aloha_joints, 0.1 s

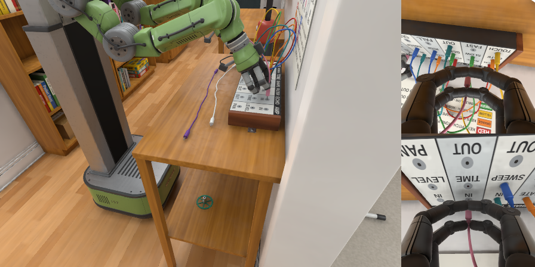R joints -9 20 9 81 147 93 71, 682 -124 841, 54 0 -84, 0 100 0, 0, tips 19 -5 131, 18 4 131, -18 9 131, -18 -8 131. L joints -8 -34 58 84 20 -68 -61, 577 119 885, 75 -13 -65, 4 99 -16, 0, tips 18 5 131, 18 -4 132, -18 -8 129, -18 3 129. Torso joints 681. Base. Camera 687 -801 1183, -25 75 -61, 96 28 -4
[-0.145, -0.591, 1.014, 1.459, 0.355, -1.188, -1.068, 0.00, 0.018, 0.005, 0.131, 0.018, -0.004, 0.132, -0.018, -0.008, 0.129, -0.018, 0.003, 0.129, -0.159, 0.347, 0.162, 1.420, 2.566, 1.623, 1.233, 0.00, 0.019, -0.005, 0.131, 0.018, 0.004, 0.131, -0.018, 0.009, 0.131, -0.018, -0.008, 0.131, 0.681, 0.000, 0.000, 0.000]

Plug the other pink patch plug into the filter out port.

[-0.145, -0.591, 1.014, 1.459, 0.356, -1.188, -1.068, 0.00, 0.018, -0.013, 0.117, 0.018, 0.024, 0.107, -0.018, 0.015, 0.112, -0.018, -0.019, 0.111, -0.160, 0.347, 0.153, 1.412, 2.574, 1.601, 1.244, 0.00, 0.019, 0.015, 0.114, 0.018, -0.025, 0.105, -0.018, -0.018, 0.108, -0.018, 0.019, 0.108, 0.681, 0.000, 0.000, 0.000]
